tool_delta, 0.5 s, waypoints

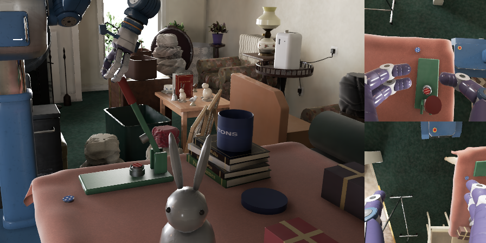R -672 70 1094, 0 100 0, 92 0 39, 126, tips 0 -75 146, 12 74 147, -12 74 147. L -207 247 1192, -44 87 -22, -41 2 91, 40, tips 0 29 130, 12 -28 131, -12 -28 130. Camera 572, 0 29 96, 100 -1 0

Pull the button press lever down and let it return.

R500500500500500500500 L488512469498512500501t500500500i500500500m500500501
